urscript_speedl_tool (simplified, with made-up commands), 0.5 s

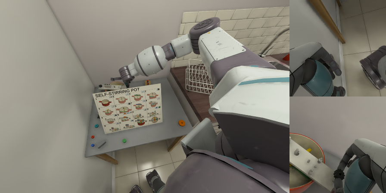R -142 621 625, 0 100 2, -6 -2 100, 9, tips 24 37 132, 27 77 135, 9 55 79. L -200 970 -177, 27 89 -36, 53 -45 -72, 30, tips 21 -33 153, 30 -83 154, 6 -83 155. Base. Head -36 51. Camera 1532, 0 78 63, 100 0 0

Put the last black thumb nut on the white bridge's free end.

right: speedl(in_tool([-0.003, -0.002, 0.007, -0.02, 0.00, 0.00]), a=5)
right: rq_move(255)
right: set_thumb([0.000, 0.000, 0.000])
right: set_index([0.000, 0.000, 0.000])
right: set_middle([0.000, 0.000, 0.000])
left: speedl(in_tool([0.000, 0.000, 0.000, 0.00, 0.00, 0.00]), a=5)
left: rq_move(191)
left: set_thumb([0.000, 0.000, 0.000])
left: set_index([0.000, 0.000, 0.000])
left: set_middle([0.000, 0.000, 0.000])
set_base([0.000, 0.000, 0.000])
set_head([0.00, 0.00])
